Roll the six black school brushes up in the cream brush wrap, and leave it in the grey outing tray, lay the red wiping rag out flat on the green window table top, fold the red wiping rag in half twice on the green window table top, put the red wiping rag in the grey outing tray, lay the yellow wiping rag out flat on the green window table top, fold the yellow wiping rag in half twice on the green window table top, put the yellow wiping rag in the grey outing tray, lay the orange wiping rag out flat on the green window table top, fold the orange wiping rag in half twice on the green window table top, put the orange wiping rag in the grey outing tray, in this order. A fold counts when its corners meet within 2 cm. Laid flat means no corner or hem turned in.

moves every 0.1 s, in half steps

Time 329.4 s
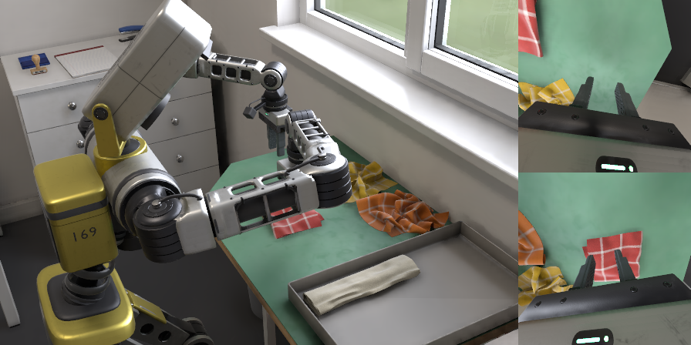C530 R515704562501600500410501456036e522642490 L499698623500600500455500589040e428636635

R504502499
hold
hold
R503508499500502500500
R506518496500502500503
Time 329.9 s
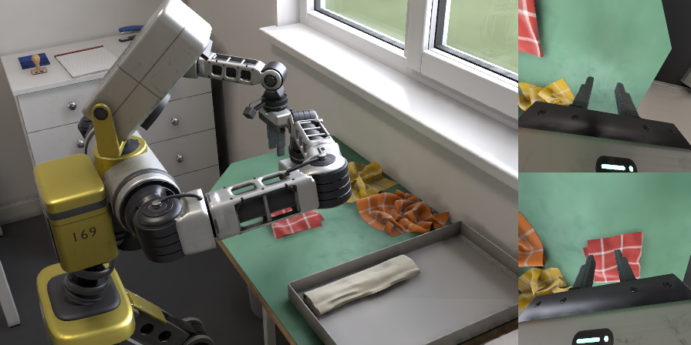C530 R515704562500600500410500456036e522643491 L499698623500600500455500589040e428636635

R510528495500502500500e502506494
R513532494500502500500
R513534494500504500500
R511534493
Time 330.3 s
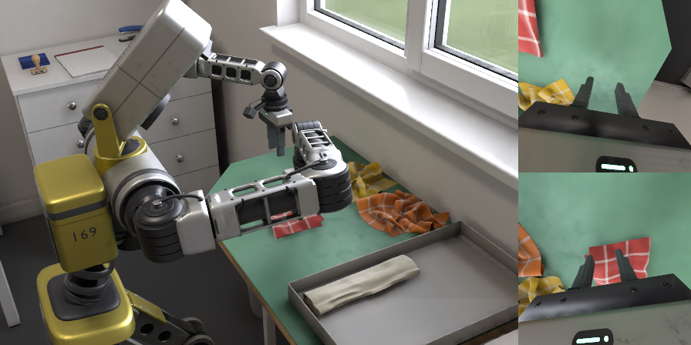C530 R518711561500600499409500458039e523646490 L499698623500600500455500589040e428636635

R510528495500502500500
R508522496500502500500
R505518498
R501512498
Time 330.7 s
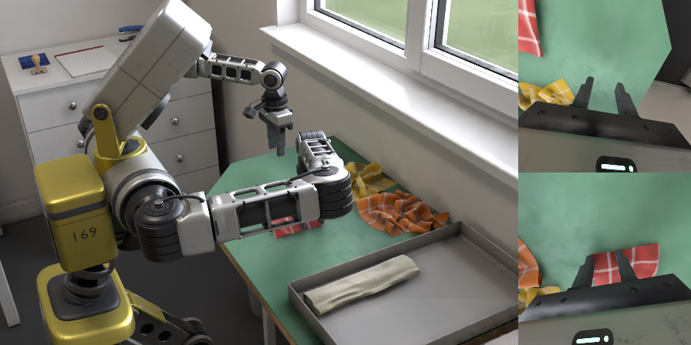C530 R519716560500600499409500459039e523649489 L499698623500600500455500589040e428636635

R500510500
R500510500
R500510500
R500510500
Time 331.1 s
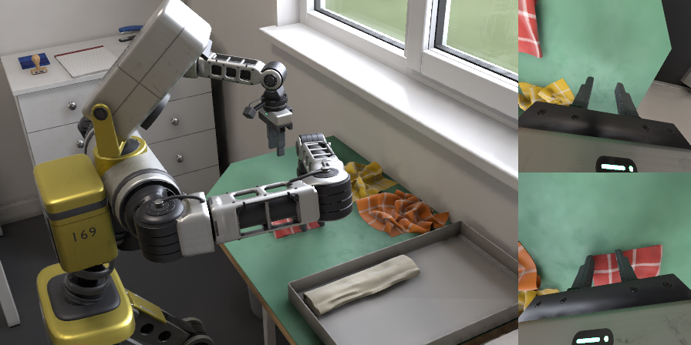C530 R520718560500600500409500459038e523649489 L499698623500600500455500589040e428636635

R500510500
R500510500500500500495
hold
hold
hold
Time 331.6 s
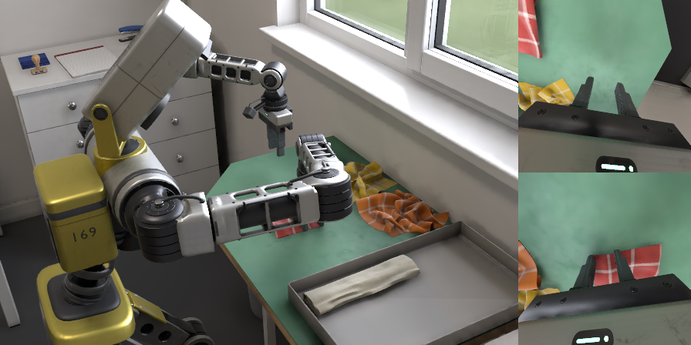C530 R520718560500600500409501459034e523649489 L499698623500600500455500589040e428636635

R499510497499500502494
hold
R497510497497500501494
hold
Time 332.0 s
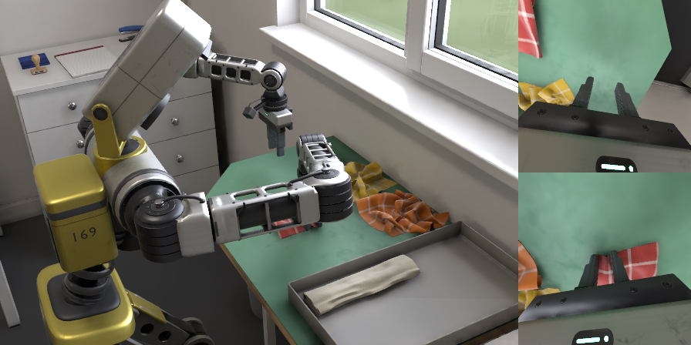C530 R520718560500600501409501459023e523650489 L499698623500600500455500589040e428636635

R499510497497500501494
hold
R497510497497500501494
hold
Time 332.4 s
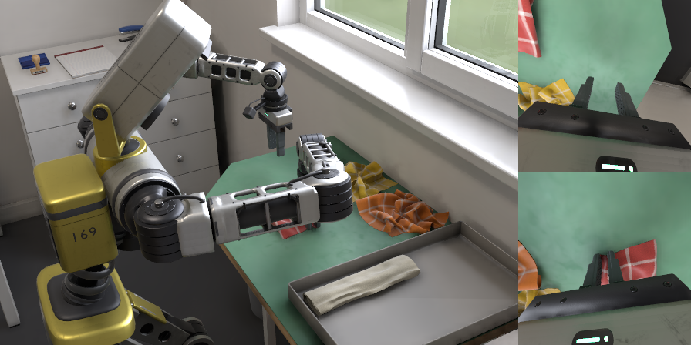C530 R520718560500600501409500459013e523650489 L499698623500600500455500589040e428636635

R497510497498500499494
R499510497498500499494
R499510497
hold
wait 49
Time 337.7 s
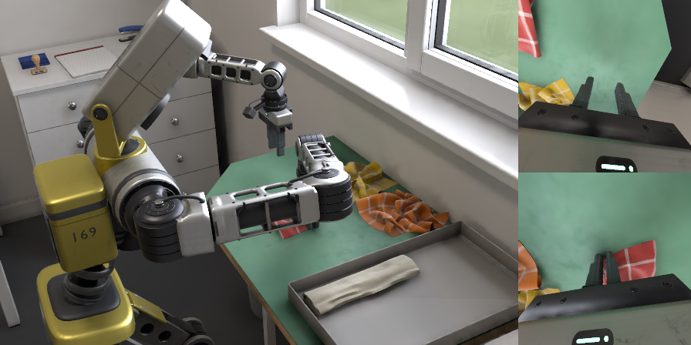C530 R520718560501600501409501459007e523649489 L499698623500600500455500589040e428636635

R498502499
R498492499
R499482502
R499470504
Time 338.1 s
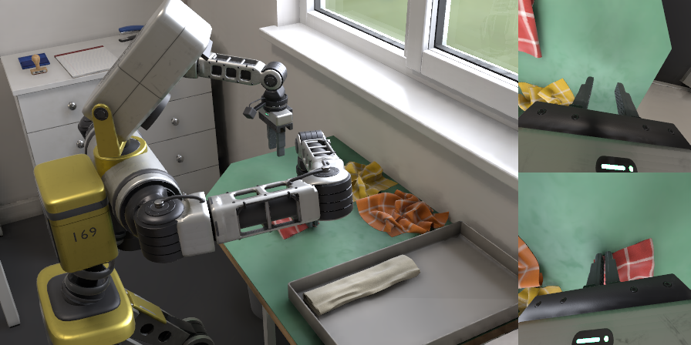C530 R519715560501600500409500459005e523649489 L499698623500600500455500589040e428636635

R499466504
R499464504
R499466504
R499468502e497478501
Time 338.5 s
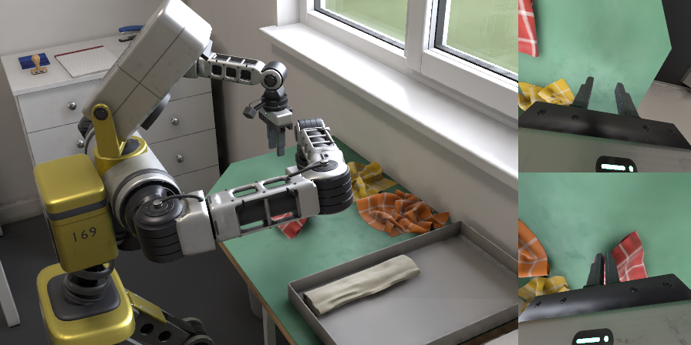C530 R519708561501600500409500459005e523645489 L499698623500600500455500589040e428636635

R499472502
R499478502
R499488502
hold
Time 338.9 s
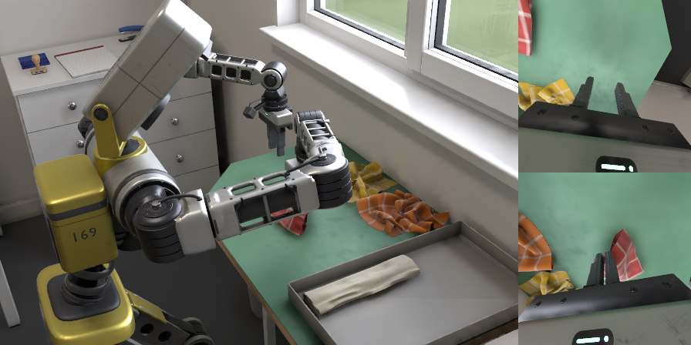C530 R519704561501600500409500459005e522642490 L499698623500600500455500589040e428636635

hold
hold
R500490500499508502500
R499478502499516502500
R499466504500520500500
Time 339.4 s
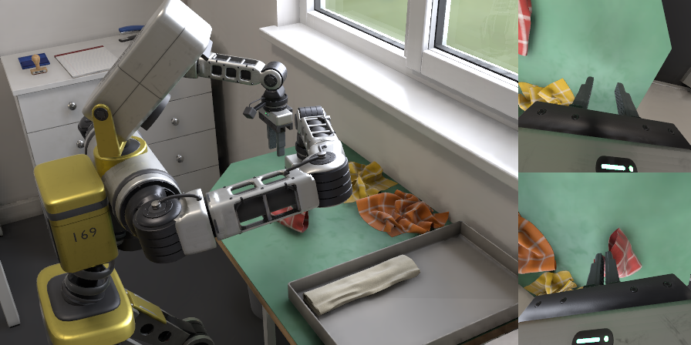C530 R519701562500600500406500466005e522641490 L499698623500600500455500589040e428636635

R496462505500522500500
R496458507500522500500
R496454507500520500500
R493450508500520500500
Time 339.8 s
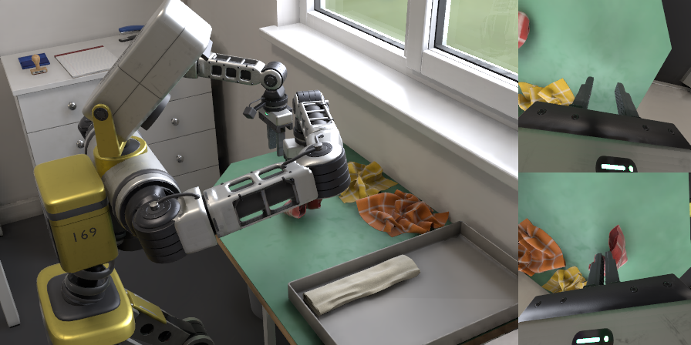C530 R518691563500600500402500481005e521637491 L499698623500600500455500589040e428636635

R492448510500520500500e489464509
R492444512500520500500e487464513
R491442514500522500500
R490440516500522500500
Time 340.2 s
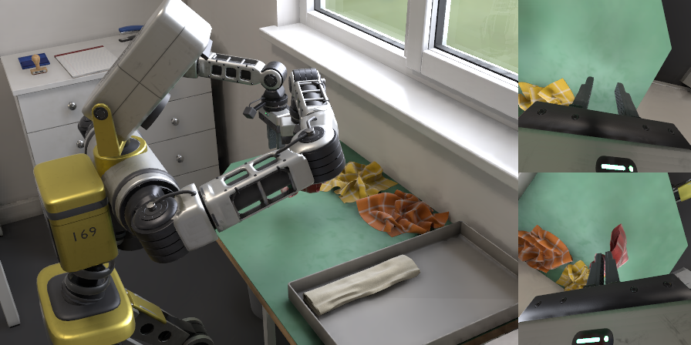C530 R516679566500600500400500497005e519630493 L499698623500600500455500589040e428636635

R490440518500520500500
R487440521500520500500
R486442523500520500500
R486444523500520500500
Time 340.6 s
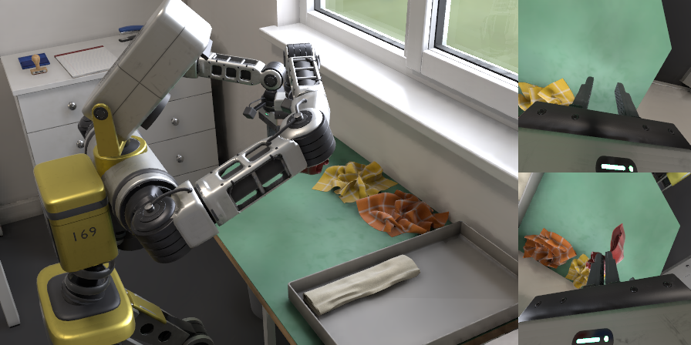C530 R513666570500600500401500512005e514625498 L499698623500600500455500589040e428636635

R484446522500520500500
R483450524500520500500e469470528
R483452526501522498500
R485456526501522498500
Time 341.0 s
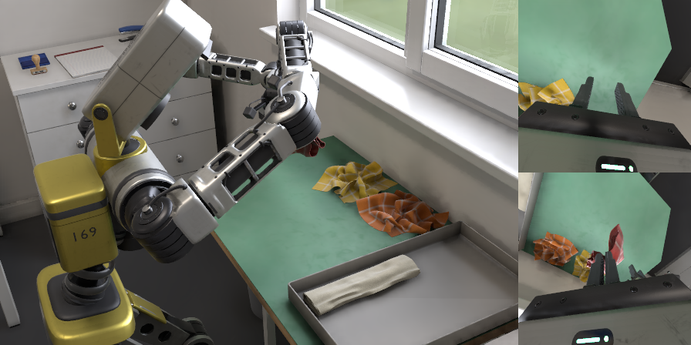C530 R510656575500600500404500527005e508619504 L499698623500600500455500589040e428636635

R485460525500520500500
R486466523500520500500
R487470519500520500500
R488474517500520500500
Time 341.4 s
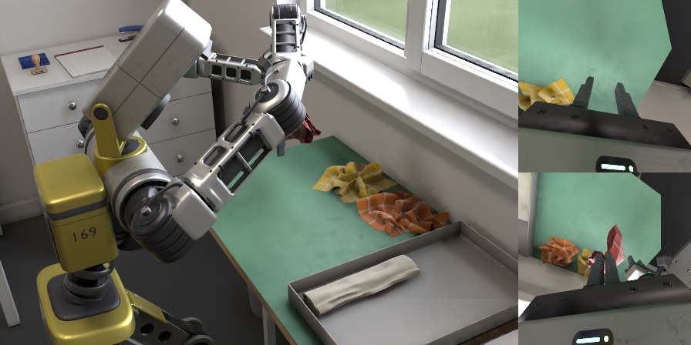C530 R507649580500600500409500541005e502616511 L499698623500600500455500589040e428636635

R490478516500520500500
R494488511
R499496504500504500500
hold
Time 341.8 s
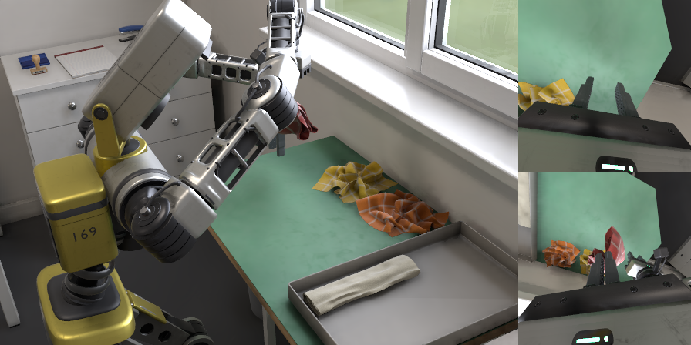C530 R506646582500600500412500548005e498615514 L499698623500600500455500589040e428636635

hold
hold
hold
hold
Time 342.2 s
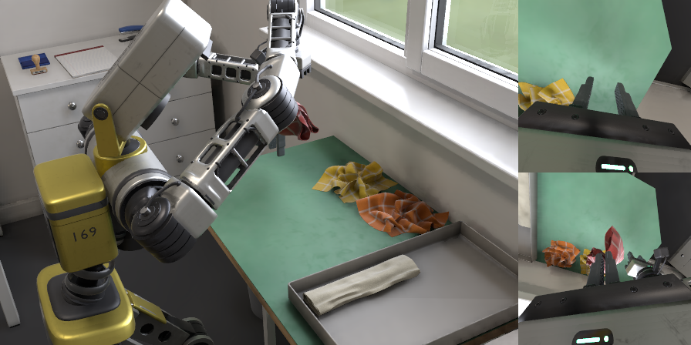C530 R506646582500600500412500548005e498615514 L499698623500600500455500589040e428636635

hold
hold
hold
hold
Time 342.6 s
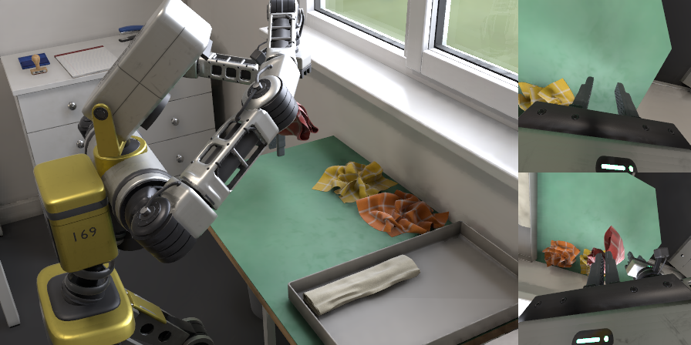C530 R506646582500600500412500548005e498615514 L499698623500600500455500589040e428636635

hold
hold
hold
hold
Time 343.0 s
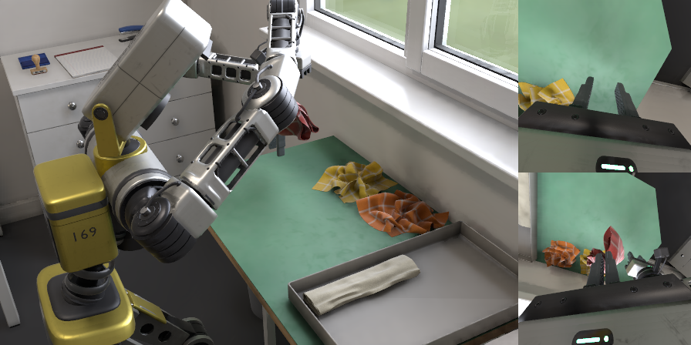C530 R506646582500600500412500548005e498615514 L499698623500600500455500589040e428636635

hold
hold
R496516494500490500500
R491534489500478500500
R489544488500472500500e527510476
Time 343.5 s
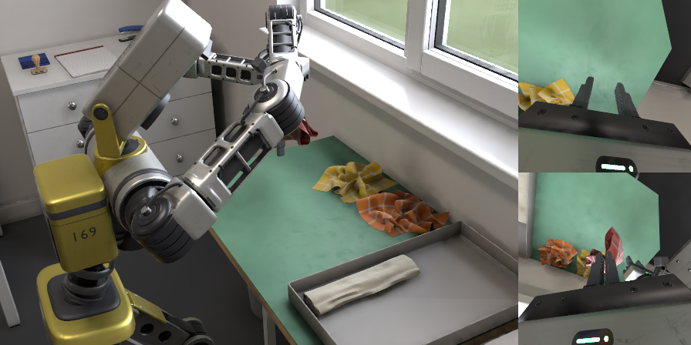C530 R505651580500600500408500539005e501616512 L499698623500600500455500589040e428636635

R491544489500472500500
R491542489500472500500
R491542489502472501500
R492542487500472500500
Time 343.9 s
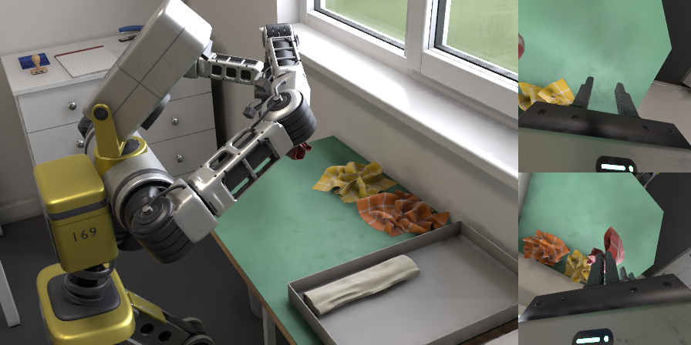C530 R503660578500600500402500519005e506619507 L499698623500600500455500589040e428636635

R492542487500472500500
R493542489500472500500
R493542489500472500500
R494542487499474502500
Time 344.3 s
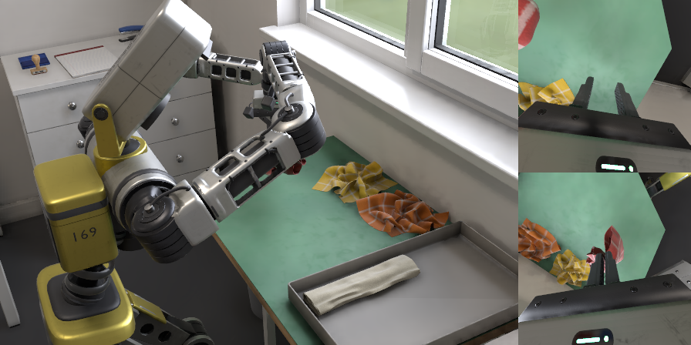C530 R501669575500600500400500498005e511624504 L499698623500600500455500589040e428636635

R494544487499474502500e515516486
R494542487500472500500
R494542487500472500500
R494544487500472500500
